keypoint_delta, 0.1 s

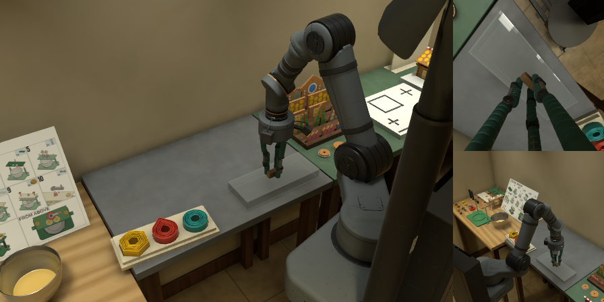R 126 890 1067, 0 100 0, 53 0 -85, 25. Base. Camera 944, -1 61 80, 100 2 0

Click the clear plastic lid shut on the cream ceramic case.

R500473500504500494496500506 B500500500
